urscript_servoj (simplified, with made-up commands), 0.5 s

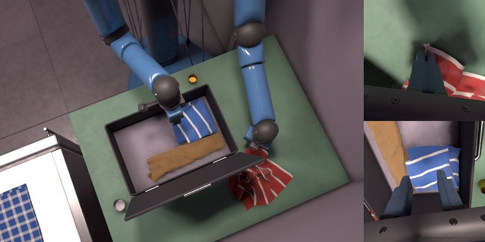R joints -15 -6 123 0 -109 -76, 400 -128 187, 14 4 -99, -99 -2 -14, 40. L joints -10 27 53 -1 -78 -40, 578 131 31, 2 1 -100, 77 64 3, 2. Torso joints 774. Base. Camera 674 -210 1339, -21 8 -97, 37 93 0
right: servoj([-0.2703, -0.0977, 2.1531, -0.0040, -1.9103, -1.3203])
right: rq_move(148)
left: servoj([-0.1759, 0.4634, 0.9200, -0.0188, -1.3613, -0.6966])
left: rq_move(249)
set_torso([0.774])
set_base([0.000, 0.000, 0.0000])

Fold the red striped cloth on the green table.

left: servoj([-0.1373, 0.3616, 1.1163, -0.0250, -1.4512, -0.7691])
left: rq_move(254)
